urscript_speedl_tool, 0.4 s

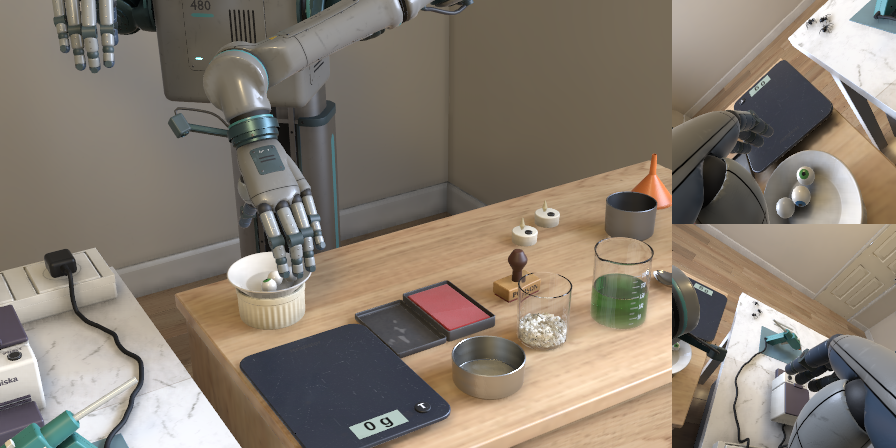R -304 346 1237, 0 100 0, 11 0 -99, 93, tips 15 -10 122, 21 103 119, 4 105 123, -13 105 119, -28 101 98. L -113 584 1127, -3 100 5, -44 -6 90, 93, tips 15 27 114, 21 -120 109, 4 -121 112, -13 -121 109, -29 -116 87. Camera 680, -2 44 90, 100 4 0

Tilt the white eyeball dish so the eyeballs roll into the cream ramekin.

speedl(in_tool([0.000, 0.000, 0.000, 0.00, 0.00, 0.00]), a=5) # right
rq_move(0) # right
set_thumb([0.000, 0.000, 0.000]) # right
set_index([0.000, 0.000, 0.000]) # right
set_middle([0.000, 0.000, 0.000]) # right
set_ring([0.000, 0.000, 0.000]) # right
set_little([0.000, 0.000, 0.000]) # right
speedl(in_tool([0.006, -0.014, 0.100, 0.00, 0.00, 0.00]), a=5) # left
rq_move(0) # left
set_thumb([0.000, 0.000, 0.000]) # left
set_index([0.000, 0.000, 0.000]) # left
set_middle([0.000, 0.000, 0.000]) # left
set_ring([0.000, 0.000, 0.000]) # left
set_little([0.000, 0.000, 0.000]) # left
